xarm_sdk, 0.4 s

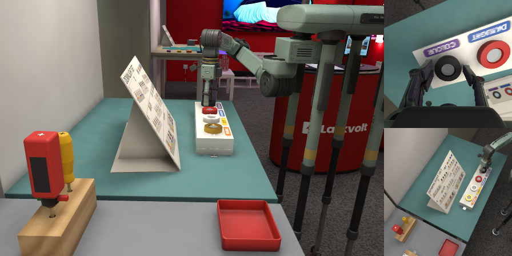R 500 -10 84, 0 0 -100, 32 95 0, 67. Base. Camera 585 1253 413, -1 -94 -34, -100 1 3
arm.set_servo_cartesian([500.1, -9.8, 83.6, -179.9, 0.0, 161.3])
arm.set_gripper_position(476)
base.move(0.0, 0.0, 0.0)

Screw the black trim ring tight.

arm.set_servo_cartesian([499.9, -9.6, 83.7, -179.9, -0.1, 212.1])
